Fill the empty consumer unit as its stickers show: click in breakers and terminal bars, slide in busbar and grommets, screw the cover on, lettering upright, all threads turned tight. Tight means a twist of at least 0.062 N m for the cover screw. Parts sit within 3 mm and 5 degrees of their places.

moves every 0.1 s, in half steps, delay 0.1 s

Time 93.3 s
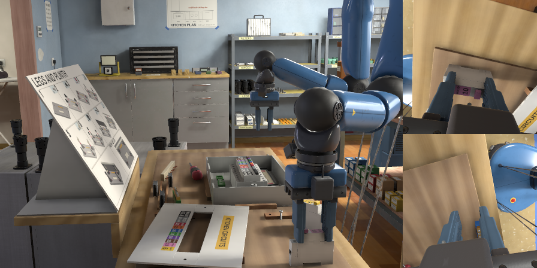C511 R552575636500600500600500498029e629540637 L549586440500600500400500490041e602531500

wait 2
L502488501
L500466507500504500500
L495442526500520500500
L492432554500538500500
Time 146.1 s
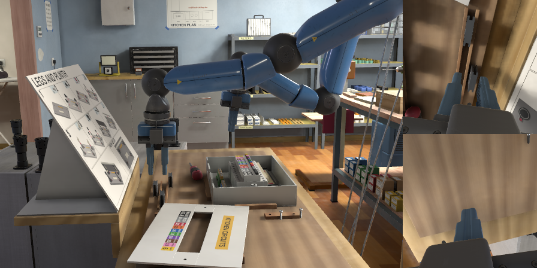C511 R524575635486599499401486495000e605550637 L469583536497600500400497496025e549506533

L493500510501500506500
hold
hold
L501504498
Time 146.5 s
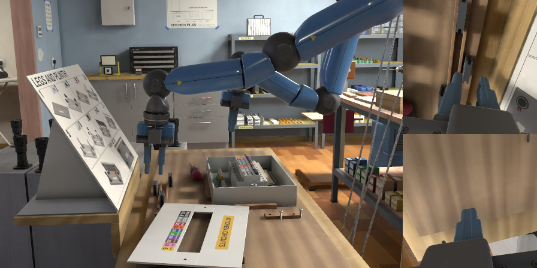C511 R524575635486599499401486495000e605550637 L467584540492600501400492496025e549506534

L501518498500500503500
L503532500501500506500
L503540500501500506500
L501536498501500506500
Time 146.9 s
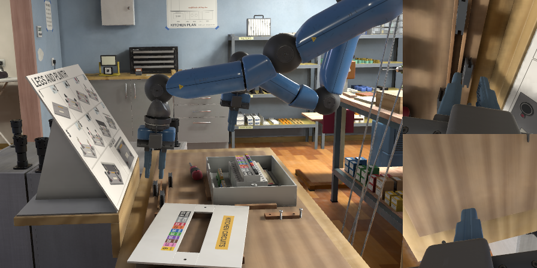C511 R524575635486599499401486495000e605550637 L468588540490600501401490496025e550507534

L500520500
hold
hold
L500498500499500502475
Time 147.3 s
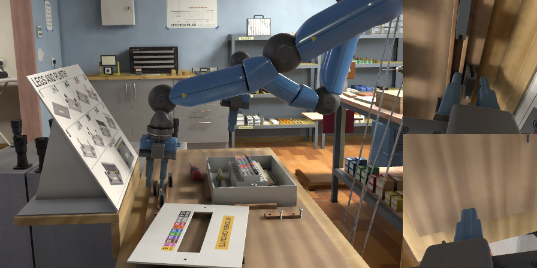C511 R523575635486599499401486495000e605550637 L468593539488599501401488496025e550507534

L501500498
hold
hold
hold
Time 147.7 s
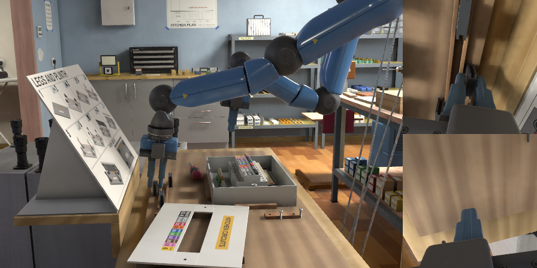C511 R524575635486599499401486495000e605550637 L468593539487599501401487496011e551508534

hold
hold
hold
L502480501
L506462502501500498500
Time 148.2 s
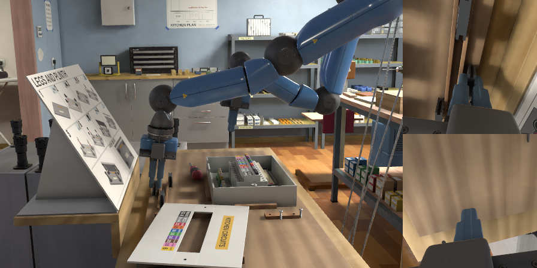C511 R524575635486599499401486495000e605550637 L468592539487599501401487496009e551508534

L524458505
L541460509504500498500
L552462511
L568466516505500496500
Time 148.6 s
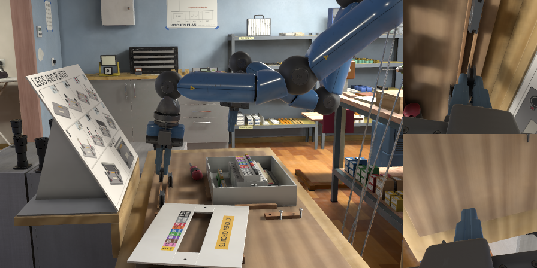C511 R523575635486599499401486495000e605550637 L474583541488599503401488496009e559520534

L590474523506500495500
L602480524508500493500
L605482524508500493500
L590488520505500494500
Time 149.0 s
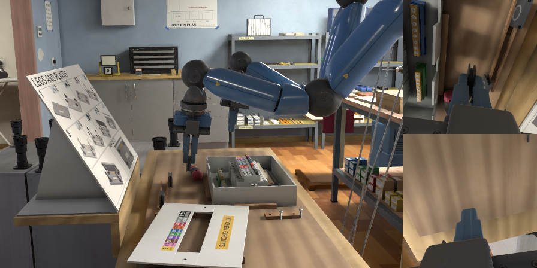C511 R524575635486599499401486495000e605550637 L493577545491599507401491495009e574534534

L562502514504500495500
L531510508
L512508504
hold
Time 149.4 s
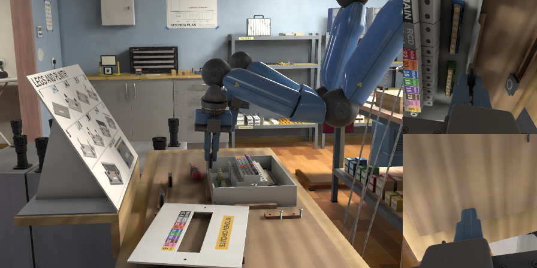C511 R524575635486599499401486495000e605550637 L505577548493599510400493495009e585541534

hold
hold
L500508500
L500516500500498500500
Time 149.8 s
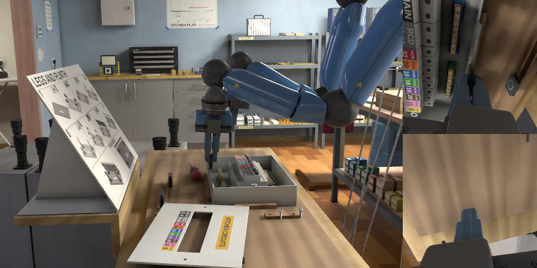C511 R524575635486599499401486495000e605550637 L505578548493599510400493495009e585541534

L498512499
hold
L500504497497500498500
L498508496494500495500
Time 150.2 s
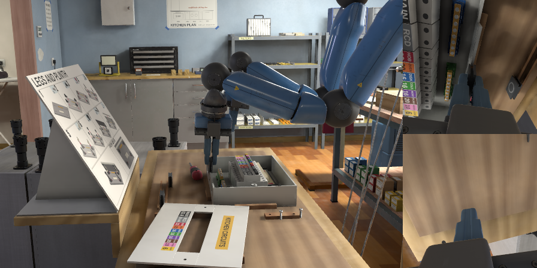C511 R524575635486599499401486495000e605550637 L505580548493599509400494494009e586541534

L498510496490500490500
L498510499487500488500
L499508502490500493500
hold
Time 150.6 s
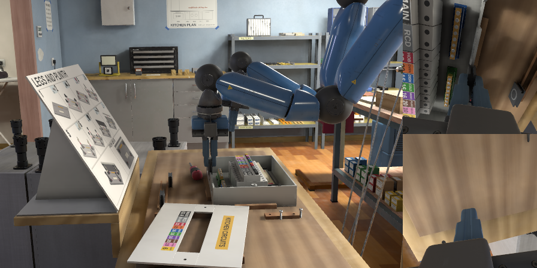C511 R524575635486599499401486495000e605550637 L504582548501600502400501495009e582539536

hold
hold
L500506500
L500512500
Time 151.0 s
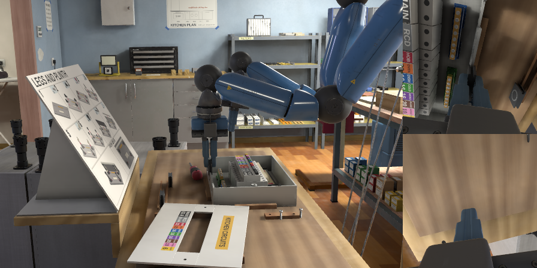C511 R524575635486599499401486495000e605550637 L504582548500600501400500495009e582539536

L500516500
L500518500
L500518500
L500518500
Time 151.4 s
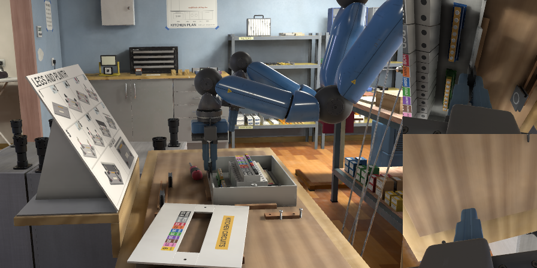C511 R524575635486599499401486495000e605550637 L504584548500600501400500495009e582539536

L500518500
L500518500
L500518500
L500518500
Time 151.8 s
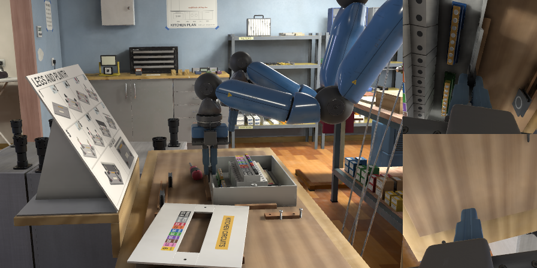C511 R524575635486599499401486495000e605550637 L504587548500600501400500495009e582539536

L500518500
L500518500
L500518500
hold
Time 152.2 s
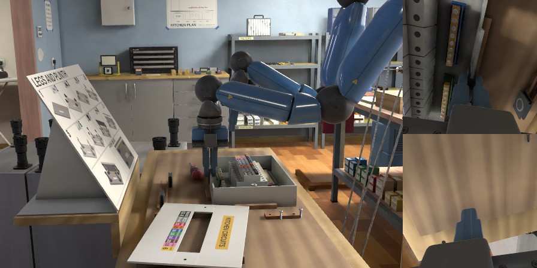C511 R524575635486599499401486495000e605550637 L504589548500600500400500495009e582539536

hold
L500508500501500498511
L500500500500500500500
hold
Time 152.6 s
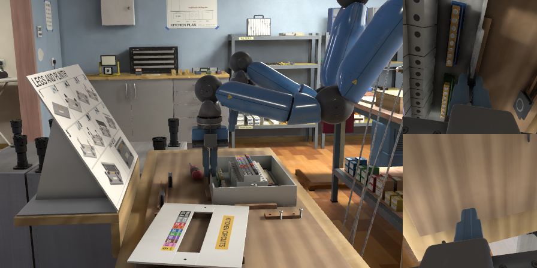C511 R524575635486599499401486495000e605550637 L504589548500600500400500495009e582539536

hold
L500498500
hold
hold
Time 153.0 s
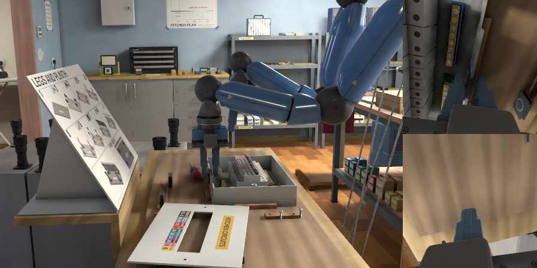C511 R524575635486599499401486495000e604550637 L504588548500600500400500495020e583540536

L500498500
L500484500
L496468502500500500505
L480452507
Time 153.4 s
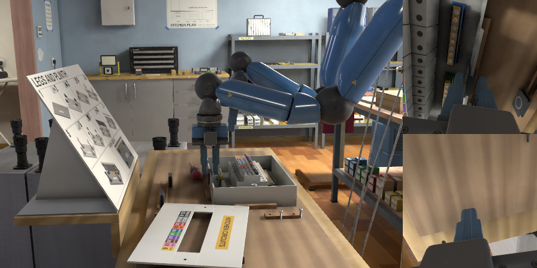C511 R523575635486599499401486495000e605550637 L504586548500600500400500495020e583540536

L462448514500498500500
L433474522
L413508529
L413524529
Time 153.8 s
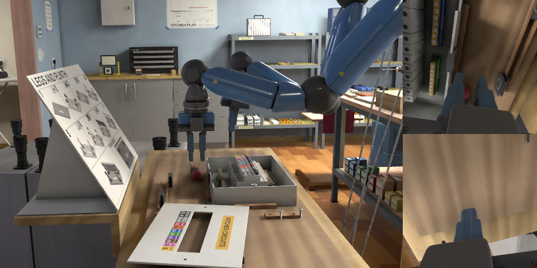C511 R524575635486599499401486495000e605550637 L493579552500600500400500494020e573533538

L422524527
L444518521
L462512514
L481506506
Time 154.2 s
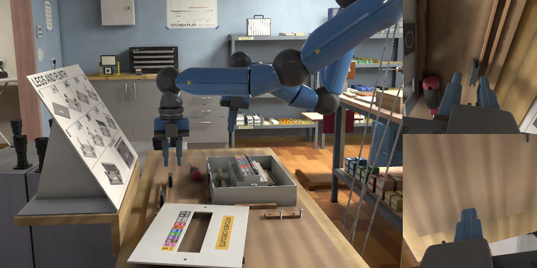C511 R523575635486599499401486495000e605550637 L478584557501600500400501494025e557516542

hold
L500502500500498500500
hold
hold
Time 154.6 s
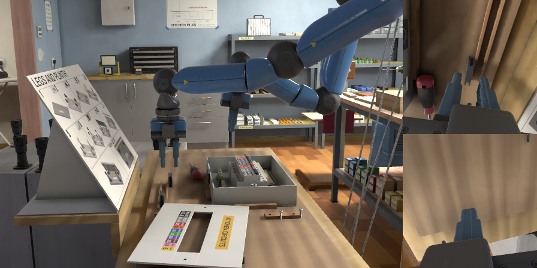C511 R524575635486599499401486495000e605550637 L476584558500600500400500493025e554511543

L502516501500500503500
L502532501
L502538501500500503500
L499532502
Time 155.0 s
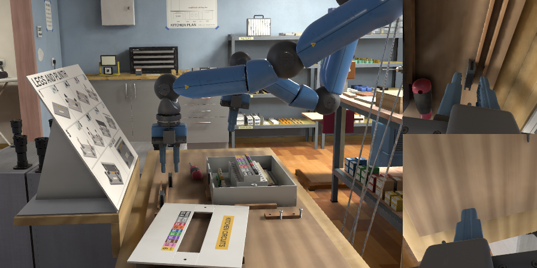C511 R524575635486599499401486495000e605550637 L476589558499600501400499493025e553511543

L500520500
L500506500
hold
L502498501499502502475
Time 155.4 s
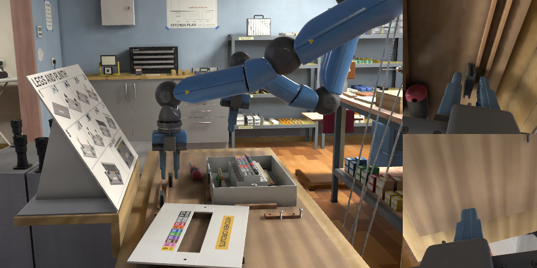C511 R523575635486599499401486495000e605550637 L476593558498600501400498493025e552509544

hold
L500502500500500500500
hold
hold
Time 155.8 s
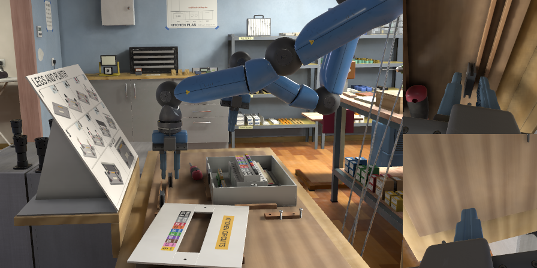C511 R524575635486599499401486495000e605550637 L476593558498600500400498494021e552509544

hold
hold
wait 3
L502482501
L503466502
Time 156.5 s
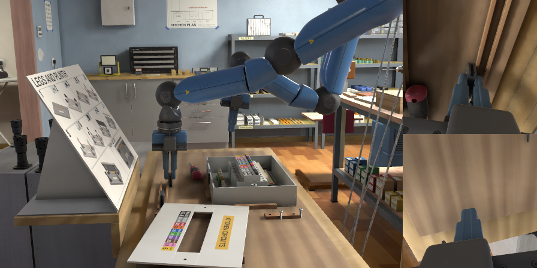C511 R524575635486599499401486495000e605550637 L476593558498600500400498494009e552509544

L517458508502500501500
L532454514503500502500
L543456520504500505500
L560466530505502506500
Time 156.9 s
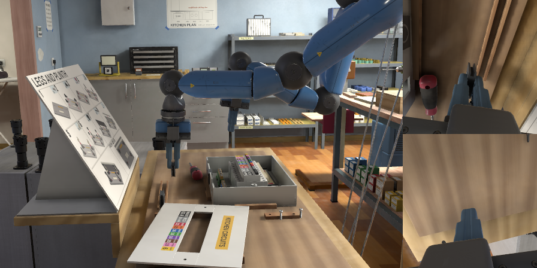C511 R523575635486599499401486495000e605550637 L480584560496600502400497493009e560520543

L577474538505502506500
L581478539505500506500
L578480539508500506500
L559494532506502505500
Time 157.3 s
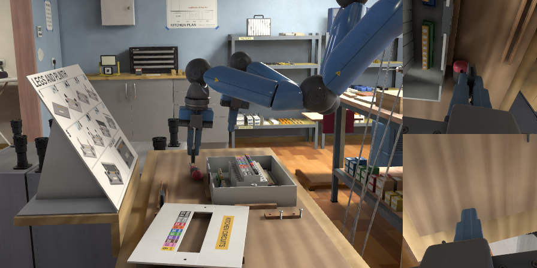C511 R524575635486599499401486495000e605550637 L495577567490599505401491494009e576534543

L534508518
L516510509
hold
L500500500502500501500
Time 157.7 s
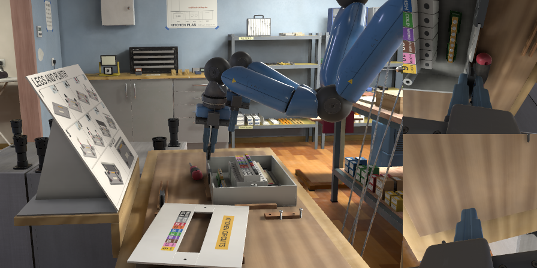C511 R524575635486599499401486495000e605550637 L504577572488599508401489494009e584540543

hold
hold
hold
hold
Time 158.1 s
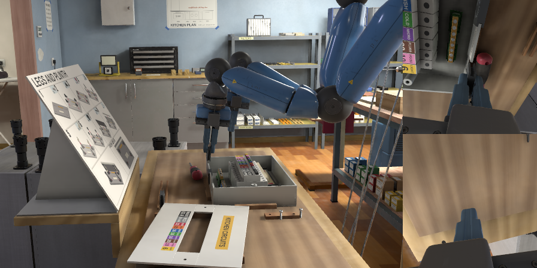C511 R524575635486599499401486495000e605550637 L504578572488599509401488494009e585540543

L500508500498500499500
L500514500
L497510500
L497504498
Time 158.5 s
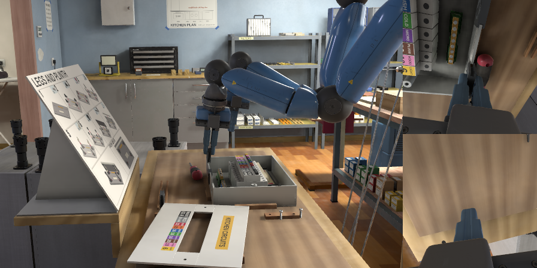C511 R524575635486599499401486495000e605550637 L504579572488599508401489494009e585540543

L500504497498500496500
L499508494495500494500
L498512496489500492500
L498514499486500489500
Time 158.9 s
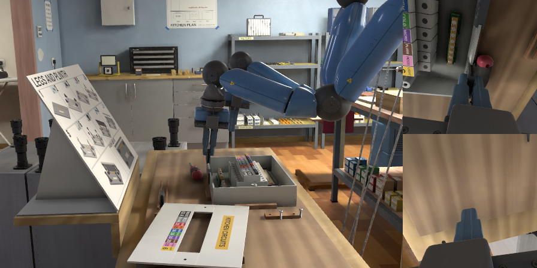C511 R524575635486599499401486495000e605550637 L503580571491599507401491495009e583539544

L500510500492500491500
hold
L501504498498500499500
hold
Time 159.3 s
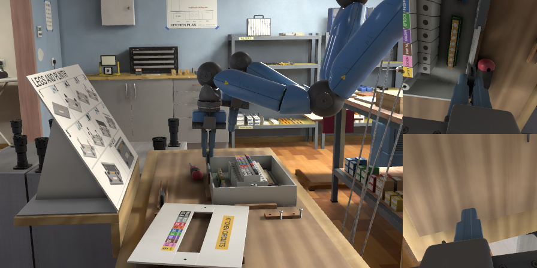C511 R524575635486599499401486495000e605550637 L503581571496600501400496495009e580537546

L501506498
L501510498
L500516500
L500520500
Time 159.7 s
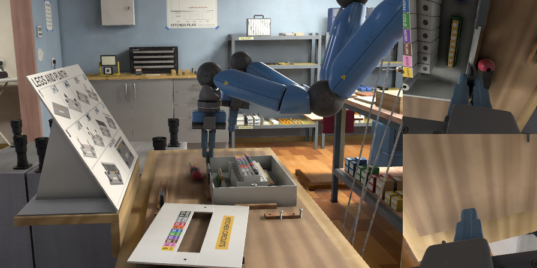C511 R524575635486599499401486495000e605550637 L503581571496600500400496495009e580536546

L500520500
L500522500
L498524499
L498522499
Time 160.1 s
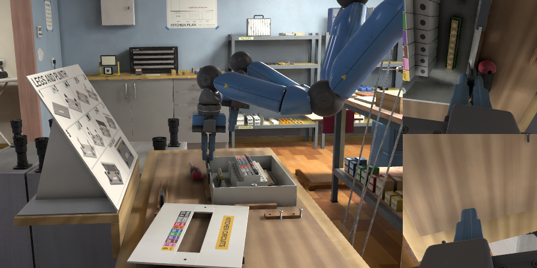C511 R524575635486599499401486495000e605550637 L503584572496600500400496495009e580536546

L500520500
L500522500
L498524499
L498522499
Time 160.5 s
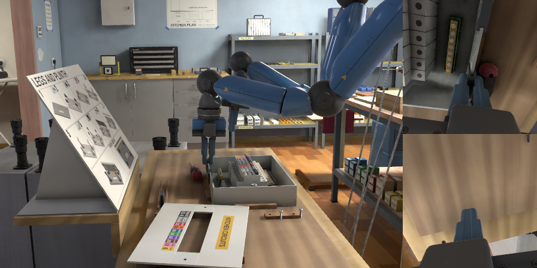C511 R524575635486599499401486495000e605550637 L503587572496600500400496495009e580537546

L498520499
hold
hold
hold
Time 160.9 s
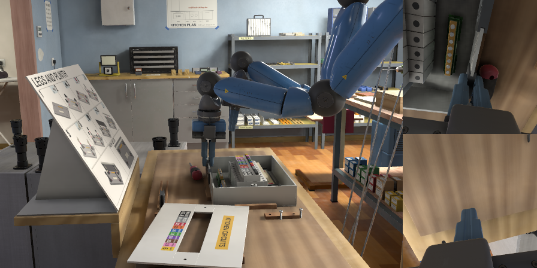C511 R524575635486599499401486495000e605550637 L503588572496600500400496495009e580536546

L500512500500500500511
L500504500
L500502500
hold
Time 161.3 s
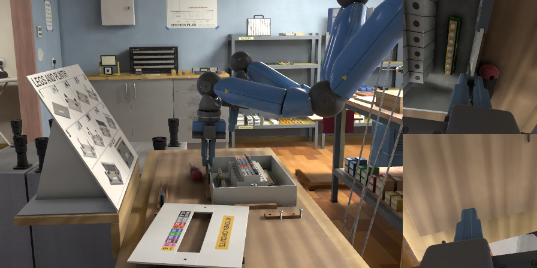C511 R524575635486599499401486495000e605550637 L503588572496600500400496495009e580537546

hold
hold
hold
L500496500
L500482500
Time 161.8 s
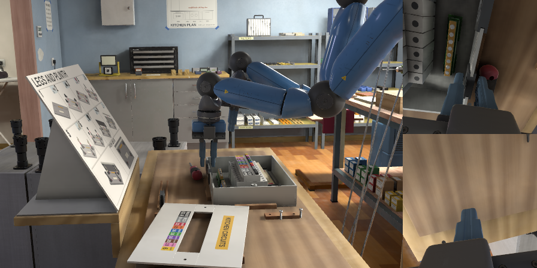C511 R524575635486599499401486495000e604550637 L503588571496600500400496495020e581537546

L496466495
L485456474
L473456450498500499505
L461478425500500497500
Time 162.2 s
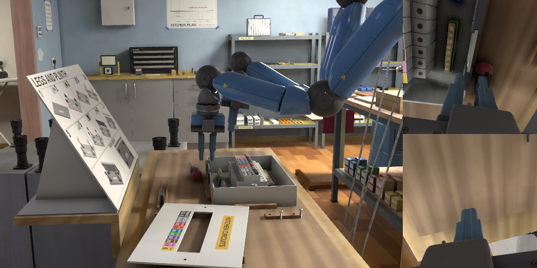C511 R524575635486599499401486495000e605550637 L501582569496600500400496495020e579536545

L450502407
L446512399500500497500
L445514401
L446514402
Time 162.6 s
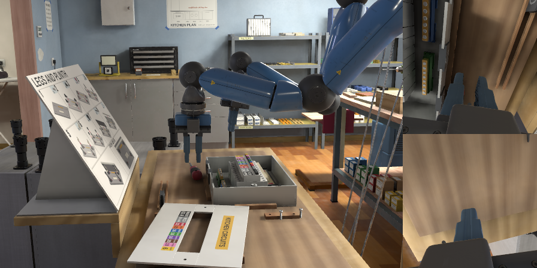C511 R524575635486599499401486495000e605550637 L491580550498600500400498495020e571531538

L446512402500500500500
L450510410500500497500
L457510420
L469508442
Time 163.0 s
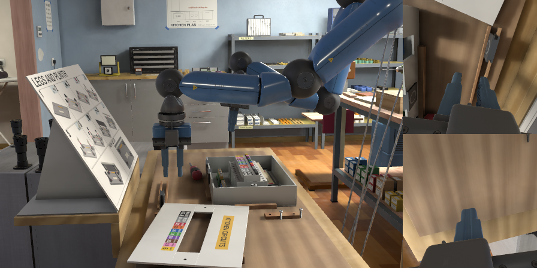C511 R524575635486599499401486495000e605550637 L479583528500600500400500495025e559520529

L479504462
L489500482
hold
hold
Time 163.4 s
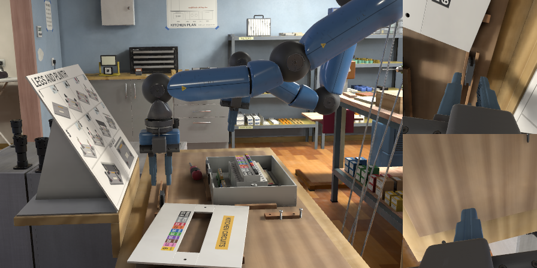C511 R523575634486599499401486495000e605550637 L474585519500600500400500495025e552511524

hold
L500516500
L502532501500500503500
L502536501
